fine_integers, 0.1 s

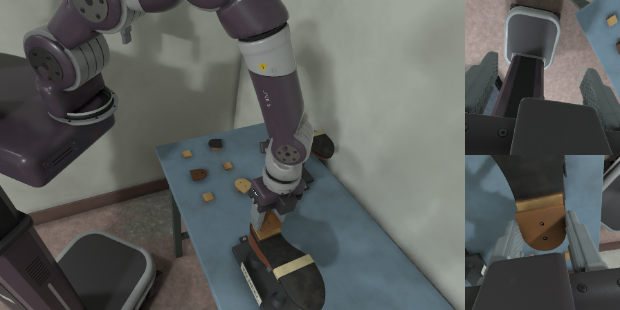R 82 -599 192, 0 0 -100, -71 70 0, 49. L 348 -34 372, 0 0 -100, 0 -100 0, 94. Base. Camera -311 -615 730, 70 20 -69, 36 -93 9
8224,-59851,19210,-12164,28907,10,4899,34829,-3423,37238,-31395,2,19,9400,0,0,0

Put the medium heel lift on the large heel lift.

8231,-59801,18513,-12164,28909,5,3760,34835,-3413,37236,-31405,2,13,9400,-1,1,-2
